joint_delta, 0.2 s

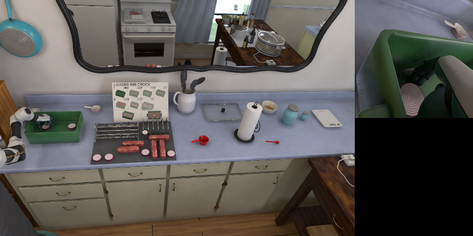R joints 38 7 59 -26 -78 60, 595 -380 25, 0 0 -100, 47 -88 0, 64, tips 15 7 125, 23 86 126, 6 86 126, -10 41 64, -22 40 57. Torso joints 446. Base. Camera -928 -574 1312, 64 -38 -66, -45 -89 7

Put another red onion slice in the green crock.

R505501529503470484499t500500500i500500500m500500500r500500502l500500500 B500500500
